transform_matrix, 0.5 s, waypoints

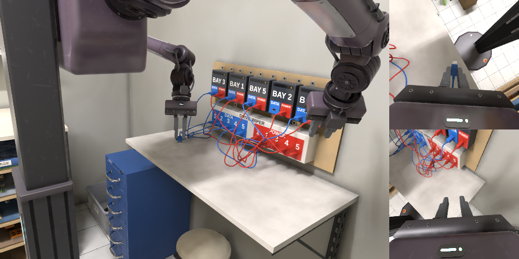R 454 -393 241, 43 44 -79, 71 -70 0, 27. L 336 44 115, -22 -33 -92, -83 55 1, 15. Base. Camera -198 -737 453, 58 75 -31, 80 -59 5
right matrix: 0.555 0.710 0.433 0.454 0.559 -0.704 0.438 -0.393 0.616 -0.001 -0.788 0.241; gripper: 0.027
left matrix: -0.505 -0.834 -0.224 0.336 -0.766 0.552 -0.328 0.044 0.397 0.006 -0.918 0.115; gripper: 0.015
base: 0.000 0.000 0.000

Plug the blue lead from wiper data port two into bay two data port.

right matrix: 0.555 0.710 0.433 0.454 0.560 -0.704 0.437 -0.393 0.615 -0.001 -0.788 0.241
left matrix: -0.044 -0.999 -0.012 0.364 -0.962 0.046 -0.271 0.006 0.271 0.000 -0.963 0.167; gripper: 0.000
